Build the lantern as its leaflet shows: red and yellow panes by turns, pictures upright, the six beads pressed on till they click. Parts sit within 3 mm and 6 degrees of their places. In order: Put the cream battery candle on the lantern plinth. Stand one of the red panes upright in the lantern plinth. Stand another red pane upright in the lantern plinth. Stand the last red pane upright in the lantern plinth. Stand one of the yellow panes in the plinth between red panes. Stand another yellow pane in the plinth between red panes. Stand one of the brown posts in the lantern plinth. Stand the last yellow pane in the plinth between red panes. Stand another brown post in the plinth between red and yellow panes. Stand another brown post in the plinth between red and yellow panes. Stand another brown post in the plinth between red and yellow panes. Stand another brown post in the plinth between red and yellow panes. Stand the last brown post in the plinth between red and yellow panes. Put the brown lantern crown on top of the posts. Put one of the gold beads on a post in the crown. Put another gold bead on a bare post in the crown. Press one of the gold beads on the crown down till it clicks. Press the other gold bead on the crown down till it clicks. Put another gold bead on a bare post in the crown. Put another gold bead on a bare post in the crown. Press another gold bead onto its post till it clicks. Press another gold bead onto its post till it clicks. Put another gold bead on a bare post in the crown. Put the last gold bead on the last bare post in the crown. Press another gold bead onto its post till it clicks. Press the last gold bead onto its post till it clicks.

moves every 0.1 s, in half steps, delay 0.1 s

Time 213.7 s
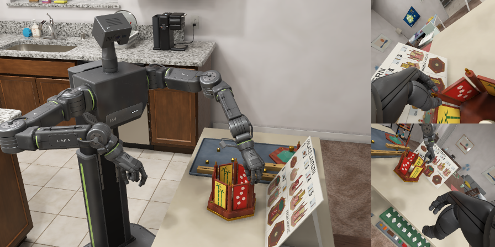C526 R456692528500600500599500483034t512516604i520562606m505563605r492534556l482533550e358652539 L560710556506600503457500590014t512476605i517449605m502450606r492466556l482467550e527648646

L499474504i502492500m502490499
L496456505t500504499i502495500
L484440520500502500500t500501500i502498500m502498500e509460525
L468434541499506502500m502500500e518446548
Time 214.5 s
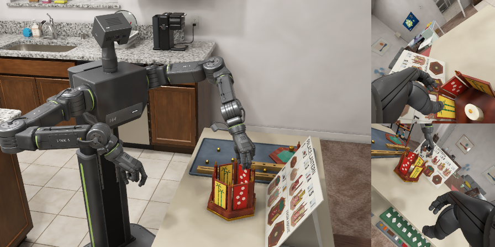C526 R456692528500600500599500483034t512516604i520562606m505563605r492534556l482533550e358652539 L550698567506600501462501593030t513482605i520439605m505439605r492466556l482467550e532637659

L410502610499516507500
L413504604499516507500
L428502588499512507500
L445502566499510507500
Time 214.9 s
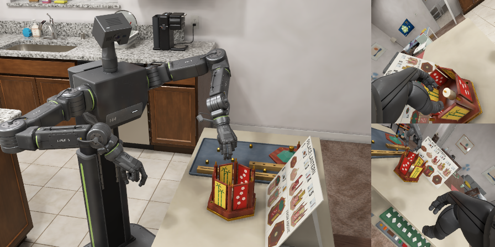C526 R456692528500600500599500483034t512516604i520562606m505563605r492534556l482533550e358652539 L535699585503600500470501595030t513482605i520439605m505439605r492466556l482467550e535633678

L469502539
hold
L495500506
L496500502502500501500
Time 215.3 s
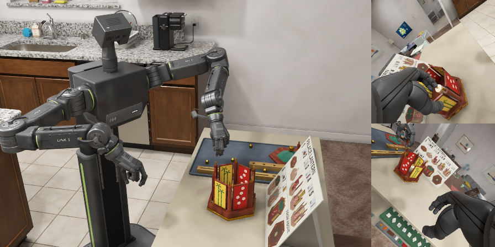C526 R456692528500600500599500483034t512516604i520562606m505563605r492534556l482533550e359652539 L530699592500600499474501596031t513482605i520439605m505439605r492466556l482467550e536634686

hold
hold
B499501499
L500498503 B496503496
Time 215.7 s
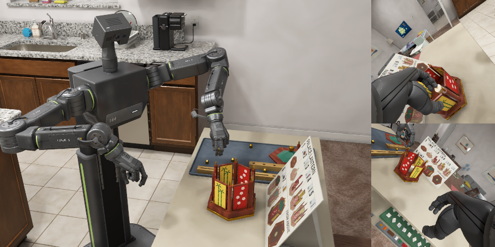C526 R456692528500600500599500483034t512516604i520562606m505563605r492534556l482533550e358652539 L530699592500600500474500596031t513482605i520439605m505439605r492466556l482467550e536634686

B492507493
B488511489
B483515485
B479519480
